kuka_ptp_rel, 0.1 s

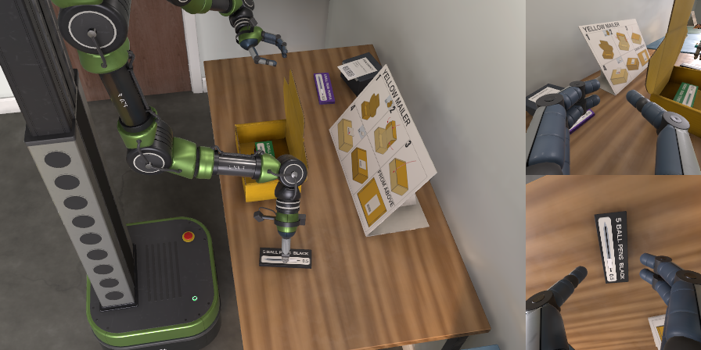R joints 5 1 76 -40 -84 -75, 431 -322 85, 0 0 -100, 22 98 0, 71, tips 0 -45 146, 12 43 147, -12 43 147. L joints 39 23 34 54 -112 -46, 519 297 196, 65 -74 -19, -76 -63 -17, 35, tips 0 26 146, 12 -26 147, -12 -25 147. Torso joints 838. Base. Camera 230 -1137 1445, 10 61 -79, 99 -16 0

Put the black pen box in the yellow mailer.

R: PTP_REL {A1 0.01, A2 0.08, A3 -0.29, A4 -0.02, A5 0.17, A6 0.13}
R: GRIP(71.3)
